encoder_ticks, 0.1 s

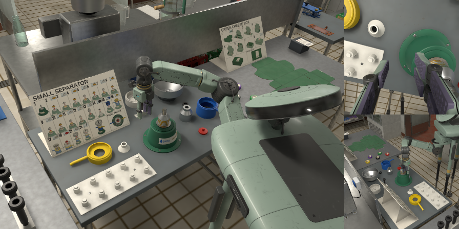R joints 12 110 -77 87 -70 104 42, 654 299 206, 0 -1 -100, 61 -79 0, 42. Torso joints 606. Base. Camera -403 522 1130, 72 -25 -65, -26 -96 8
2185,3305,1171,3039,1256,3226,2525,42,606,0,0,2048

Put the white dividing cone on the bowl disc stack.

2121,3272,1129,3029,1218,3185,2558,42,605,0,0,2048
